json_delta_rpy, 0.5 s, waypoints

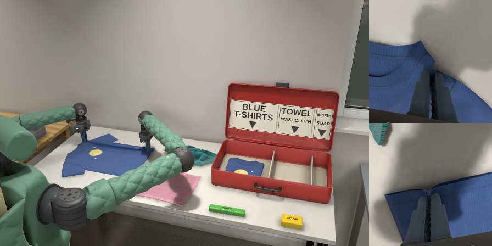R 905 -180 33, 0 0 -100, -100 -1 0, 3. L 903 262 33, 0 0 -100, 100 0 0, 5. Base. Camera -817 -1023 1146, 84 30 -44, 32 -95 -3

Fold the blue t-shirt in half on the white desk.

{"right": {"position": {"x": -0.5, "y": -1.7, "z": 33.4}, "rotation": {"roll": 0.6, "pitch": 0.2, "yaw": 0.0}, "grip": 0.01}, "left": {"position": {"x": 0.5, "y": 0.8, "z": 33.2}, "rotation": {"roll": 0.4, "pitch": -0.2, "yaw": 0.5}, "grip": 0.00}}
